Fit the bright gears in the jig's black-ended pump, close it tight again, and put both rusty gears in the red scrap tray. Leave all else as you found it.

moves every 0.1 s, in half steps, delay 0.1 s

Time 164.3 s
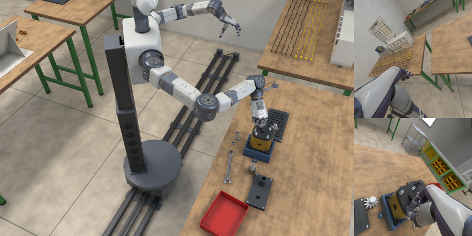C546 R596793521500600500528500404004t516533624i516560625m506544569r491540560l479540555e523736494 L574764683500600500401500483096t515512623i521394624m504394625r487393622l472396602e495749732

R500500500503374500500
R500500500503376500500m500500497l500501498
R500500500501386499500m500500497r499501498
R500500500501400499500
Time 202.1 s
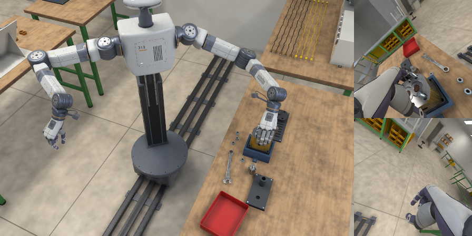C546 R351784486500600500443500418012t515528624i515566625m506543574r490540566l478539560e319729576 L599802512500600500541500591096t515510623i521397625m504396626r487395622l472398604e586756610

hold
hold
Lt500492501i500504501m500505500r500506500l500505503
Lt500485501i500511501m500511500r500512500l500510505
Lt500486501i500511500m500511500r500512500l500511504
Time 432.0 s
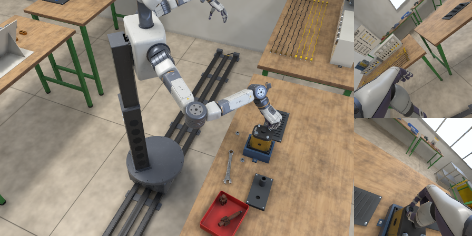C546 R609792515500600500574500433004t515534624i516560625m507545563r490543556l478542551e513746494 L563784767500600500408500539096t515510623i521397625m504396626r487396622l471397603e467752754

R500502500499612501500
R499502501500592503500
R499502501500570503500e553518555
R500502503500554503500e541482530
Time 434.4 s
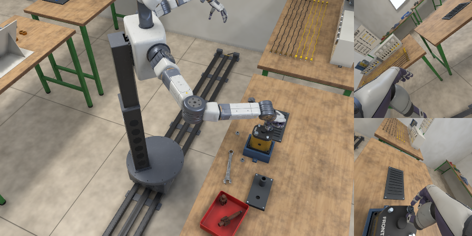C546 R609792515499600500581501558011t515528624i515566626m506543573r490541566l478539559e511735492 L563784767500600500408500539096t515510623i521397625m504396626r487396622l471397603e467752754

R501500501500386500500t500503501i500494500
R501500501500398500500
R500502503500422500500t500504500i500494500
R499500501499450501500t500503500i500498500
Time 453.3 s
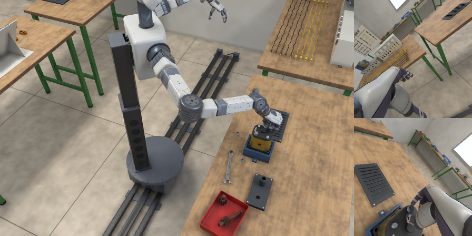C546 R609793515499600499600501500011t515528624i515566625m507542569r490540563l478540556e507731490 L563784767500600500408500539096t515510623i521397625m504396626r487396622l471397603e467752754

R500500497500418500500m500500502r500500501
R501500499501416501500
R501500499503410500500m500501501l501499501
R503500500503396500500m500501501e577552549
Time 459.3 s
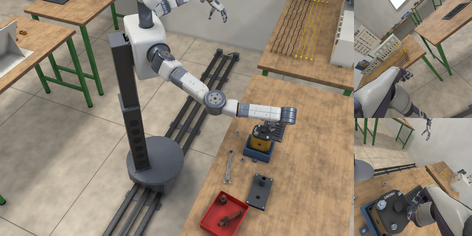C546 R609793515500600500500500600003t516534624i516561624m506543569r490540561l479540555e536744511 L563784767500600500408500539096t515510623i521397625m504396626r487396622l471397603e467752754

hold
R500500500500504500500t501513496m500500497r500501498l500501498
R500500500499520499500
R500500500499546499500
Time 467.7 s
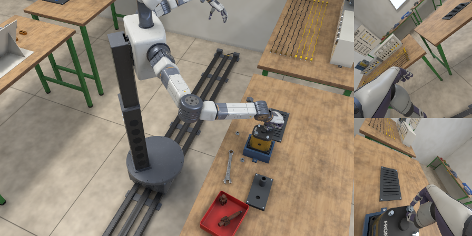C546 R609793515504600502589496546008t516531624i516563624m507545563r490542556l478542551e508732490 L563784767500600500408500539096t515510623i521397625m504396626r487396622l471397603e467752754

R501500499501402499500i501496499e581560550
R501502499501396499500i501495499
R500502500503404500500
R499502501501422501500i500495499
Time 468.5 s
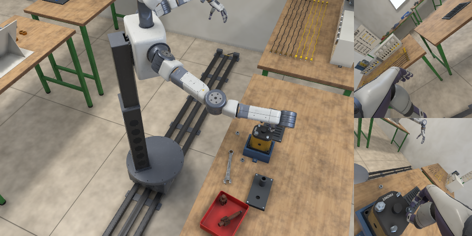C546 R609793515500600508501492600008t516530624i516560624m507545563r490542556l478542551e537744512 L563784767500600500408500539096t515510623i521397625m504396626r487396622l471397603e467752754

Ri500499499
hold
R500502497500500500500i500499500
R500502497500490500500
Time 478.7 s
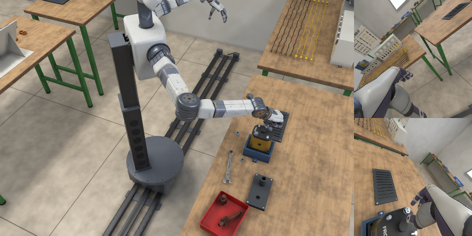C546 R609789515507600503594492534013t515527625i515566625m506543574r490540566l479539560e504728489 L563784767500600500408500539096t515510623i521397625m504396626r487396622l471397603e467752754

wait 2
R501500501500482500500
R501502501500462500500
R501504501500446500500
R500506500500440500500
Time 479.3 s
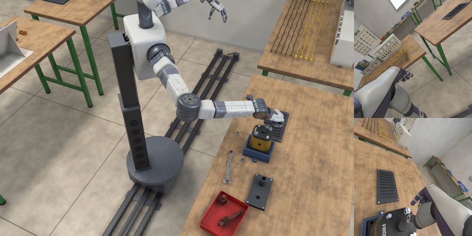C546 R609789515507600504589492545013t515527625i515566625m506543574r490540566l479539560e506730489 L563784767500600500408500539096t515510623i521397625m504396626r487396622l471397603e467752754

R500512500500456500500
R501516501500476500500
R499518501
R499514501
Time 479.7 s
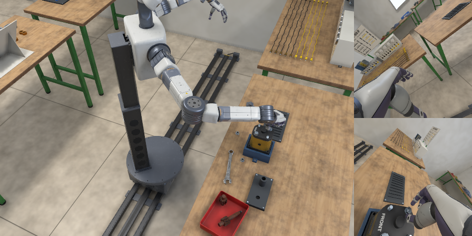C546 R609791515506600506572492569013t515527625i515566625m506543574r490540566l479539560e510736491 L563784767500600500408500539096t515510623i521397625m504396626r487396622l471397603e467752754

hold
R500504500
Rt500501499
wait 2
Rt500505500i500495500
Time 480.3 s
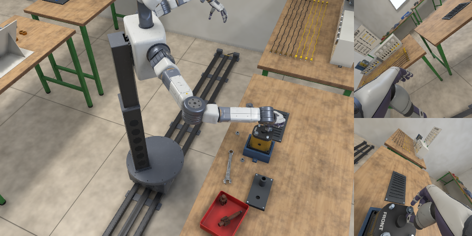C546 R609793515506600505571492570012t515528624i515566625m506543574r490540566l479539560e511736492 L563784767500600500408500539096t515510623i521397625m504396626r487396622l471397603e467752754

Rt500504500
Rt500504500i501494500
Rt500504500i500498500
Ri500499499
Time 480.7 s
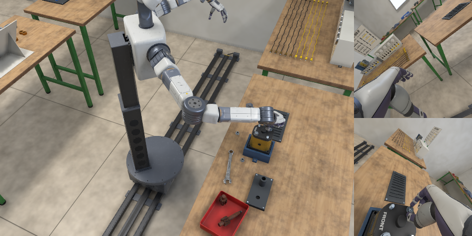C546 R609793515506600505571492570006t515531624i515562626m506543574r490540566l479539560e511736492 L563784767500600500408500539096t515510623i521397625m504396626r487396622l471397603e467752754

Rt500500499i500497499
Rt501511496i502485495m500500498r500500499l500500499
Rt503522492i505474490m500500497r500500497l501500497
Rt503530487i506468484m500500497
Ri506469485m500500497r500500497l501501497
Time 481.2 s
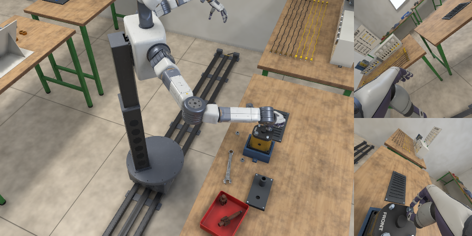C546 R609793515506600505571492570004t515533623i516560625m506543573r490540565l478539559e511736492 L563784767500600500408500539096t515510623i521397625m504396626r487396622l471397603e467752754

Ri506470485m500500497r500500497
Rm500500497r500500497l500500498
Rm500500497r500500497l500500498
hold
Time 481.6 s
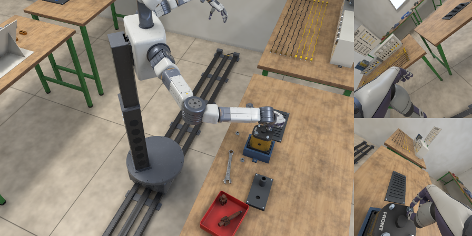C546 R609793515506600505572492569003t516534623i516559625m507544568r490540560l479540554e511736492 L563784767500600500408500539096t515510623i521397625m504396626r487396622l471397603e467752754

R500502500500502500500m500500497r500501497l500501498
R500502500500510500500
R500502500500520500500m500500497l500501498
R499502499500534500500m500501498r500501499
R499502499500540500500
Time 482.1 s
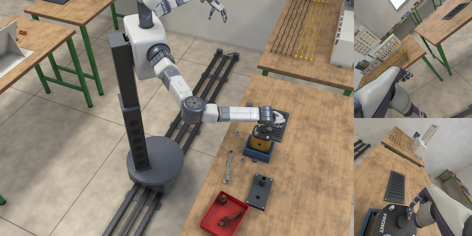C546 R609793515506600505576492565003t515534623i516559625m507544565r490541557l479541552e509735491 L563784767500600500408500539096t515510623i521397625m504396626r487396622l471397603e467752754

R499502499500540500500
R500502497500538500500t507528488m500501499r499501499l500501499
R500502497500536500500
R500502497500536500500
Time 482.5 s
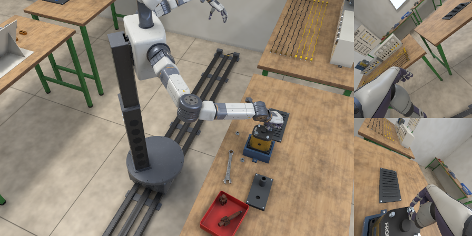C546 R609793515507600503590492542003t511534623i516559625m507545563r490542557l478542551e506730489 L563784767500600500408500539096t515510623i521397625m504396626r487396622l471397603e467752754

R500502497500536500500t510528487
R500502497499536501500
R499502496499536501500t513528487r500501500
R500502494500532500500
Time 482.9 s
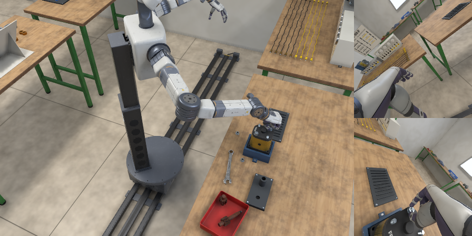C546 R609793516507600502598492520002t509535623i517559625m507546563r490542556l478542551e504728489 L563784767500600500408500539096t515510623i521397625m504396626r487396622l471397603e467752754

R500502494500524500500
R499502496499518501500t514529487
R499502496499514501500
R499502496499512501500
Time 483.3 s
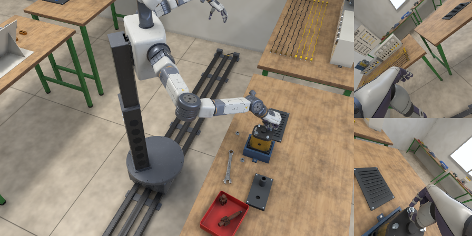C546 R609793516508600501600492503003t509535623i517559625m507546563r490543556l478542551e504728489 L563784767500600500408500539096t515510623i521397625m504396626r487396622l471397603e467752754

R499502496500512500500
R499500499500498500500t516529487
hold
hold
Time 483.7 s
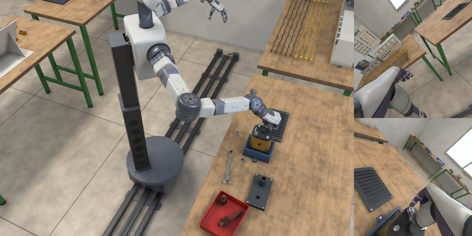C546 R609793516508600500600492498003t510534623i517559625m507546563r490543556l478542551e504728489 L563784767500600500408500539096t515510623i521397625m504396626r487396622l471397603e467752754

hold
hold
Rt512523491i503477490
Rt504508498i500492497
Rt500499500i500501500
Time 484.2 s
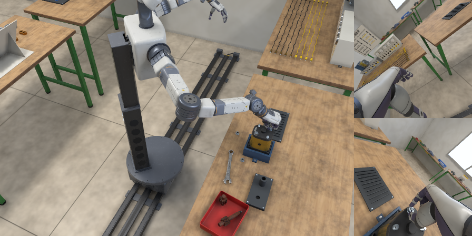C546 R609793516508600500600492500003t511534623i517559625m507546563r490543556l478542551e504728489 L563784767500600500408500539096t515510623i521397625m504396626r487396622l471397603e467752754

Rt500497500i500503500
Rt501495500i500504500
Rt503494501i499505500m500499505r500498503l500498503
Rt505494501m500498507r500499503l501497505
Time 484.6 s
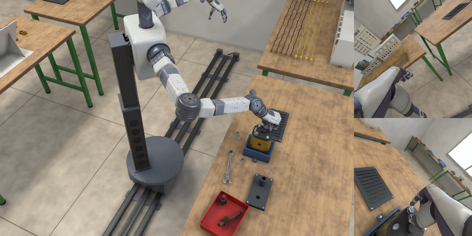C546 R609793516508600500600492500009t511531623i517564625m507545563r490543556l478542551e504728489 L563784767500600500408500539096t515510623i521397625m504396626r487396622l471397603e467752754

Rt506495502i499502500m500498507r500498506l501498506
R501498501i499500500m500499506r500499504
R497480506t503497501l500500504
R485460514500502500500r500500502l500500502
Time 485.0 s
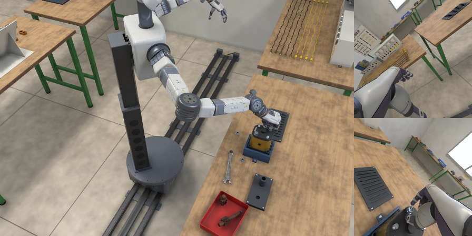C546 R609793516507600500600493500014t516526625i515567626m507543572r490541562l479539557e504728489 L563784767500600500408500539096t515510623i521397625m504396626r487396622l471397603e467752754

R457452536500504500500t499501500m499501502r500500502
R430462559500506503500t498502500r500500502l501500501
R412482576501508504500r500500502
R410502577501510504500
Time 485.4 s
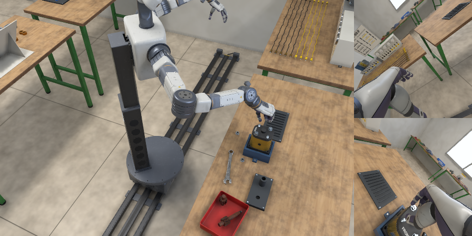C546 R599785524507600500600493497014t515527625i515566626m506544574r490541565l479539559e500722488 L563784767500600500408500539096t515510623i521397625m504396626r487396622l471397603e467752754

R422538569500510506500
R438572557500510506500
R453600543501508507500
R462612532501508504500
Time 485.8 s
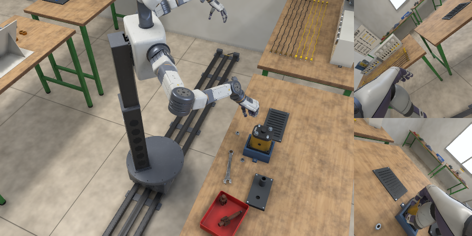C546 R584793537504600499599496490013t515527625i515566626m506544574r490541566l479539560e498719487 L563784767500600500408500539096t515510623i521397625m504396626r487396622l471397603e467752754

R468616527501508504500
R472612526501508504500
R478592520501508504500
R482570516
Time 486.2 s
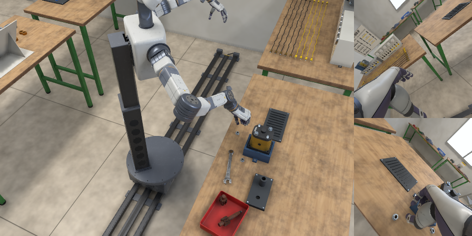C546 R578816542501600500599499485013t515527625i515566626m506544574r490541566l479539560e504729489 L563784767500600500408500539096t515510623i521397625m504396626r487396622l471397603e467752754

R490542509
R493526504499502501500
hold
hold
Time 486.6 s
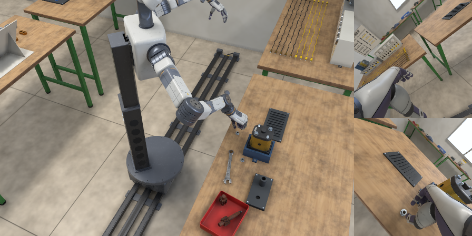C546 R576824544500600500598500482013t515527625i515566626m506544574r490541566l479539560e507736490 L563784767500600500408500539096t515510623i521397625m504396626r487396622l471397603e467752754

R500500500
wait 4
R500514500501494499500
R500528500501490499500
R499540499500490500500
R499540499500492500500
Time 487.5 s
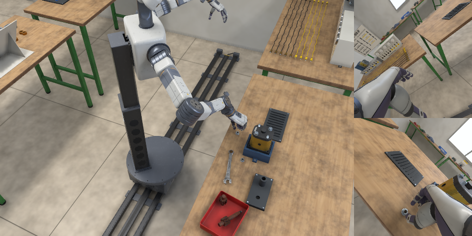C546 R576826544500600500599500486013t515527625i515566626m506544574r490541566l479539560e507737490 L563784767500600500408500539096t515510623i521397625m504396626r487396622l471397603e467752754

R499536501500494500500
R499528501
R500516500
hold
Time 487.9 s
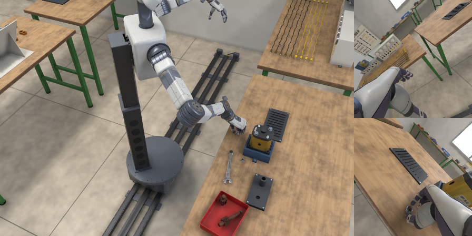C546 R576833544500600500599500490013t515527625i515566626m506544574r490541566l479539560e508740491 L563784767500600500408500539096t515510623i521397625m504396626r487396622l471397603e467752754

hold
Rt500506500i500494500
hold
Rt500506500i501494500
Rt500504499i501495499
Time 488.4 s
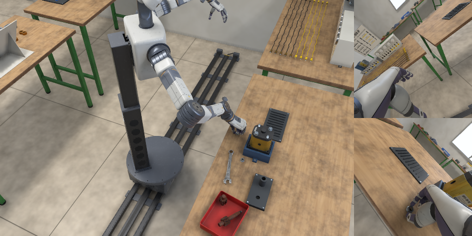C546 R576834544500600500599500490009t515530625i515564626m506544574r490541566l479539560e508741491 L563784767500600500408500539096t515510623i521397625m504396626r487396622l471397603e467752754

Rt500509497i501490497m500500498r500500499l500500498
Rt501514495i502486495m500500497r500500497
Rt501514495i502486495m500500497l501500497
Rt502514496i503485495m500500497r500500497
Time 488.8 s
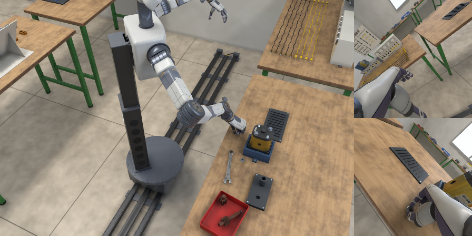C546 R576834544500600500599500490004t515533624i515560626m506544573r490541564l479539558e508741491 L563784767500600500408500539096t515510623i521397625m504396626r487396622l471397603e467752754

Rm500500497r500500497l501500498
Rm500500497l500500498
Rm500500497r500500497l500500498
hold
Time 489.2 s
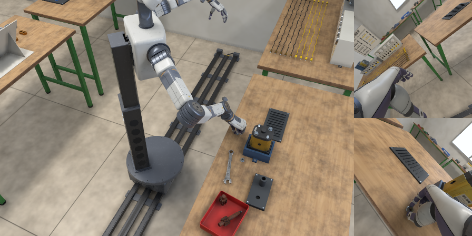C546 R576834544500600500599500490004t515533624i517560626m506544569r490540561l479539556e508741491 L563784767500600500408500539096t515510623i521397625m504396626r487396622l471397603e467752754

R500488500t502515495i501486495m500500497r500501497l500501498
R500468500
R500438500500498500500m500500497l500501498
R500412500500492500500
